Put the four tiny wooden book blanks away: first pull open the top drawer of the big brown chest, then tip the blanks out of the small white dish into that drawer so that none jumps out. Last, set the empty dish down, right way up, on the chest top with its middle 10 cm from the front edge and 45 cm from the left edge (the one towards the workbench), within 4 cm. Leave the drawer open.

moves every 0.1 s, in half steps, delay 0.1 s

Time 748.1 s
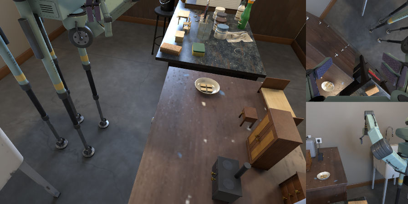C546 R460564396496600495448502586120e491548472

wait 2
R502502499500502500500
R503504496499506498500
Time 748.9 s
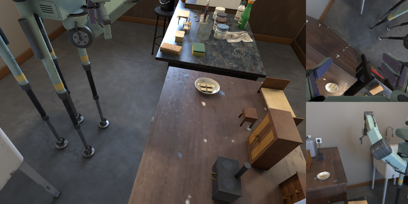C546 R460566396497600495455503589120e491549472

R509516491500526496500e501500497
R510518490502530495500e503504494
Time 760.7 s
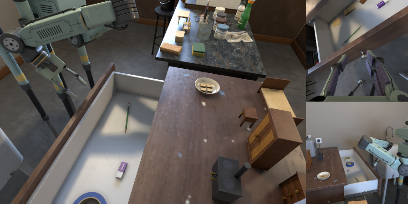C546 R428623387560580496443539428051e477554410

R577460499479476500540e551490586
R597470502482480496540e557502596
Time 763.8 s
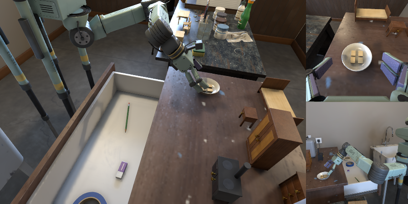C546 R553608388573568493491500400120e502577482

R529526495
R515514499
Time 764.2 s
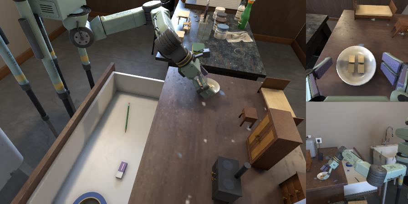C546 R560613387573568493491500400120e504581481

R500500500500500500466
hold
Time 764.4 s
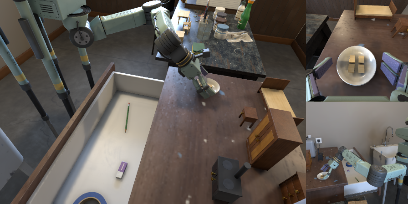C546 R560614387573568493490500400120e504581481

hold
hold
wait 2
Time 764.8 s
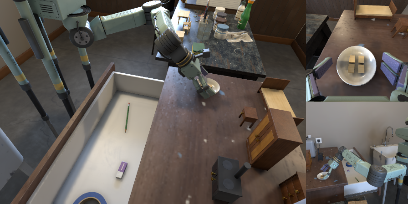C546 R560614387573568493490500400119e504581481

hold
hold
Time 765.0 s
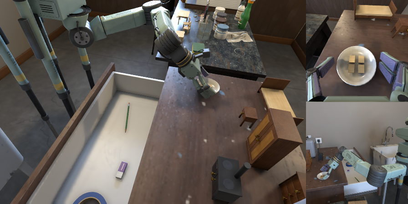C546 R560614387573568493490500400109e504581481

hold
hold
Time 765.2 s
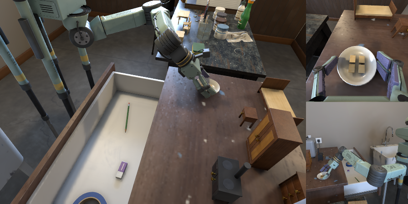C546 R560614387573568493490500400099e504581481

hold
hold
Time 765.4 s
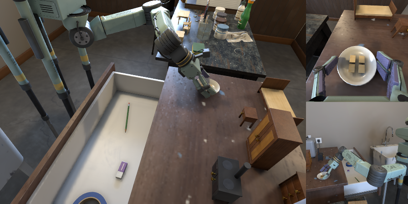C546 R560613387573568493490500400099e504581481

R500498500
R496484502
R492468502
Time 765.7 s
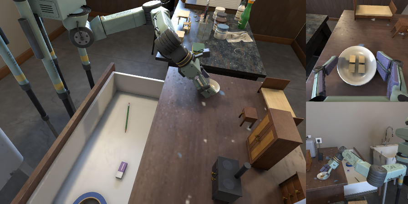C546 R560613387573568493490500400098e504581481

R489462501e494474501
R492466502
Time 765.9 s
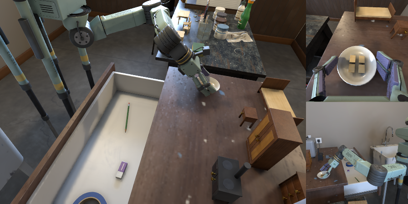C546 R559611388573568493490500400098e503580481

R496480502
hold
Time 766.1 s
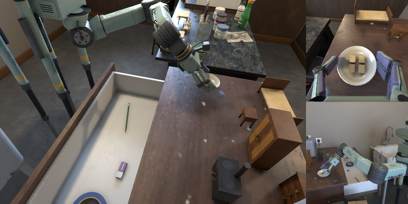C546 R558606388573568493490500400098e502577481

hold
R499498498
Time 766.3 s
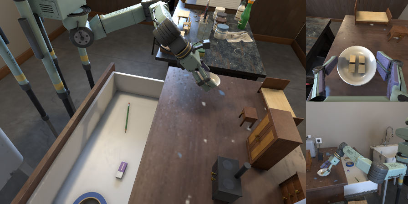C546 R558606388573568493491500400098e502576481

hold
hold
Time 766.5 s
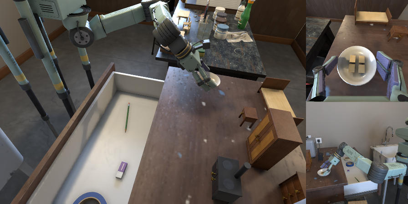C546 R558605388573568493490500400098e502576481

R478500494499498498500
R454502486499494498500
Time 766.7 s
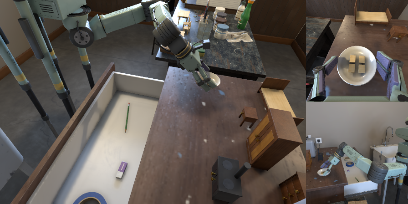C546 R558605388573568493491500400098e502576481

R428502476501490497500
R411502471501486497500
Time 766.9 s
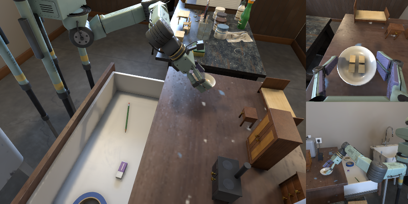C546 R551606386574567495494500400098e503576479

R400502468501486497500e501478440
R397502465502486499500e500476429
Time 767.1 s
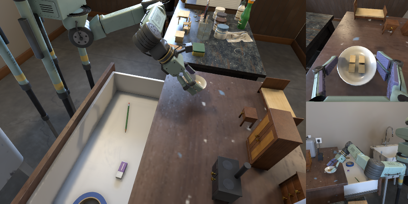C546 R543606383575567498497500400098e503574474

R395502466502484499500e498476421
R399502469501484497500e485456419
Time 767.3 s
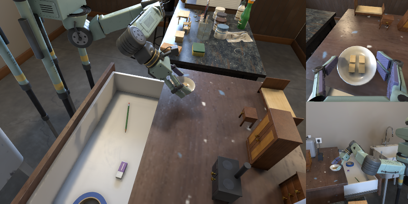C546 R532606379575566502502500400098e503572467

R399502469501486497500e480458417
R398502467499484498500e476466410
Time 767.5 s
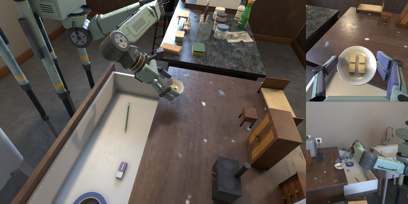C546 R518606375576564507510500400098e502567458

R400508463494478497500e463454404
R403516460488470495500e447442399
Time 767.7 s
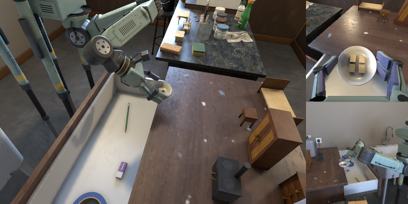C546 R509607372576564510514499401098e499564449

R416534455486466492500e441458391
R432554446490466490500e439482380
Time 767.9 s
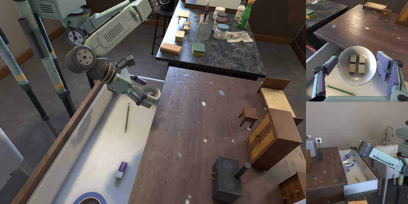C546 R499608368576562516525495403098e494557437

R456572444493466488500e445510382
R475582445492468486500e449534391
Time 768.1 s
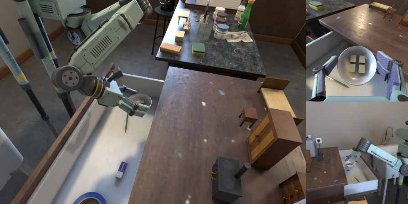C546 R491614362576560524538490408098e487555424

R484588445494468485500e449548398
R488582449491468484500e450554409
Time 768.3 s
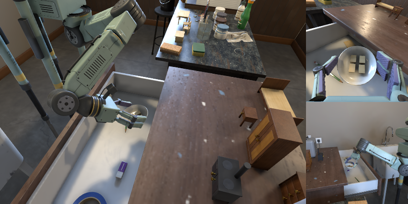C546 R488623356576556533549485414098e481559411

R491566459486472483500e460548431
R495548471479474482500e470536453
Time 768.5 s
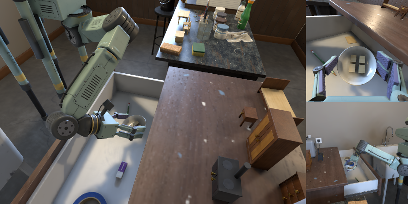C546 R486632351574552542558480421098e475565401

R500524487464470476500e486518478
R500508496449464469500e497506495
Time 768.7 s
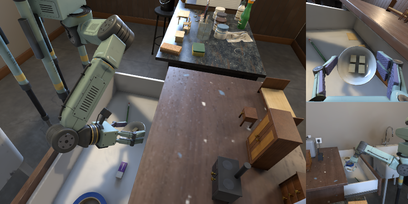C546 R486639347573550546566466433098e472569395

R500500500435458460500e501500502
R500500500428452455500
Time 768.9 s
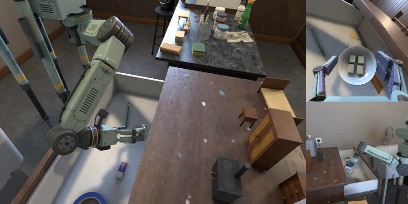C546 R486639347573550546568444453098e471570394

R500500500428450455500e500500500
R501500502426448452500
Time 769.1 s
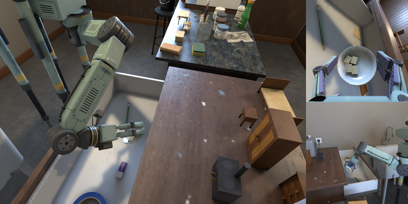C546 R486639347573550546562423484098e471570394

R500498500426448452500
R500500500424450453500e500498500
